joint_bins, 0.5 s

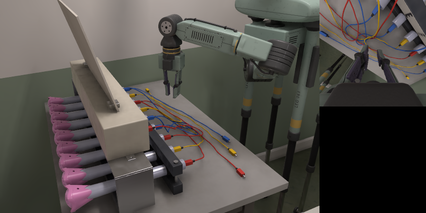R joints -52 113 70 108 -119 -100 -94, 642 -63 150, 1 0 -100, 51 -86 1, 23. Torso joints 592. Base. Camera 1235 771 600, -48 -75 -45, -83 56 -4

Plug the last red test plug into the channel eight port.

73 116 127 130 138 124 134 49 128 128 128 128
